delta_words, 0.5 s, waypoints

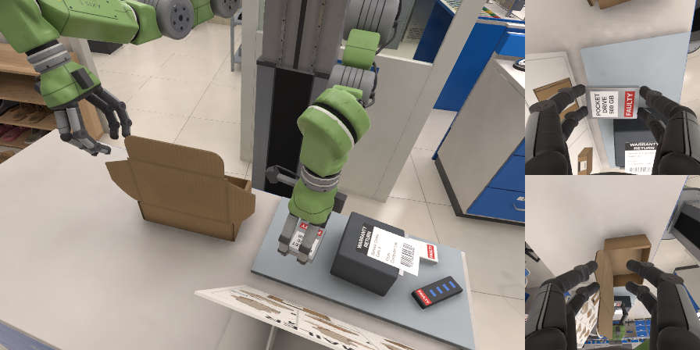R -279 376 484, 38 91 -13, 34 -1 94, 40, tips 18 -28 146, 18 28 146, -18 28 147, -18 -28 147. L 108 476 345, 0 100 0, 49 0 87, 75, tips 18 45 147, 18 -46 147, -18 -45 147, -18 46 147. Base. Camera 573, 4 68 73, 100 -6 0

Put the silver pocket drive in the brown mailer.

R right 0t500500500i500500500m500500500r500500500 L left 15 up 30 away 36 cw 21 close 15t500487499i500520498m500521497r500479497 B500500500
